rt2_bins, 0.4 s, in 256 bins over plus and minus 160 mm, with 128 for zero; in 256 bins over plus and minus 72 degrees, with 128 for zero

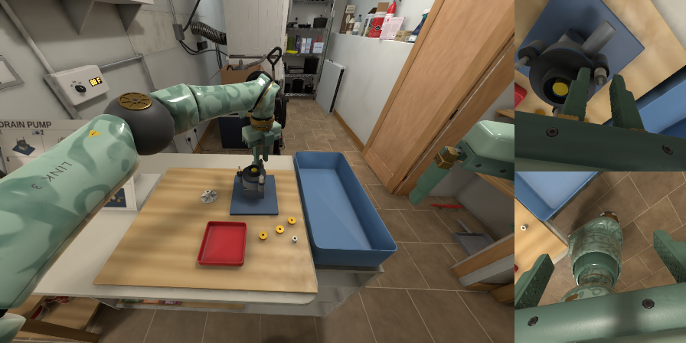R 382 -267 284, 0 0 -100, -32 -95 0, 110. L 641 77 147, 1 1 -100, 64 -77 0, 23. Camera 178 14 493, 75 12 -65, 16 -99 0

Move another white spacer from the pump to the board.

0 128 128 128 128 128 128 0 128 128 122 128 128 128 201
